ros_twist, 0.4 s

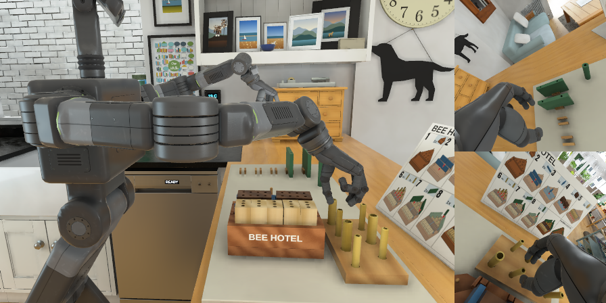R 615 -112 126, 0 0 -100, 100 0 0, 29, tips 15 25 124, 24 69 125, 6 69 125, -10 40 66, -21 39 60. L 474 456 265, 0 0 -100, -95 -32 0, 44, tips 15 -17 125, 24 -76 126, 6 -76 125, -10 -40 67, -21 -39 60. Base. Camera 408 -805 404, -8 97 -23, 100 7 -2

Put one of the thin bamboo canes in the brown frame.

right_twist: {linear: {x: 0.000, y: 0.001, z: -0.001}, angular: {x: 0.00, y: 0.00, z: 0.00}}
right_gripper: {position: 0.029}
right_thumb: {thumb_x: 0.000, thumb_y: 0.000, thumb_z: 0.000}
right_index: {index_x: 0.000, index_y: 0.000, index_z: 0.000}
right_middle: {middle_x: 0.000, middle_y: 0.000, middle_z: 0.000}
right_ring: {ring_x: 0.000, ring_y: 0.000, ring_z: 0.000}
right_little: {little_x: 0.000, little_y: 0.000, little_z: 0.000}
left_twist: {linear: {x: -0.007, y: 0.083, z: -0.002}, angular: {x: 0.01, y: -0.02, z: 0.03}}
left_gripper: {position: 0.044}
left_thumb: {thumb_x: 0.000, thumb_y: 0.000, thumb_z: 0.000}
left_index: {index_x: 0.000, index_y: 0.000, index_z: 0.000}
left_middle: {middle_x: 0.000, middle_y: 0.000, middle_z: 0.000}
left_ring: {ring_x: 0.000, ring_y: 0.000, ring_z: 0.000}
left_little: {little_x: 0.000, little_y: 0.000, little_z: 0.000}
cmd_vel: {linear: {x: 0.000, y: 0.000}, angular: {z: 0.000}}
